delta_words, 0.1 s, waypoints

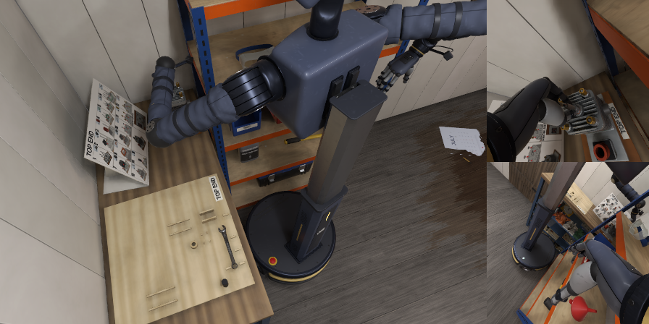R 581 893 948, 0 100 0, -88 0 -47, 96, tips 15 -12 123, 21 106 124, 4 106 125, -13 107 122, -28 104 102. L -354 935 1017, 0 100 0, 51 0 -86, 1, tips 16 -35 124, 16 -58 125, 7 -44 66, -10 -40 58, -21 -40 53. Base. Camera 1135, -3 83 55, 100 4 0

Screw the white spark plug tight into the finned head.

R right 0 tipaway 0t500500500i500500500m500500500r500500500 L down 1 away 1 cw 10 close 1t499489497i501509497m500500498r500500499l500499498 B501500500
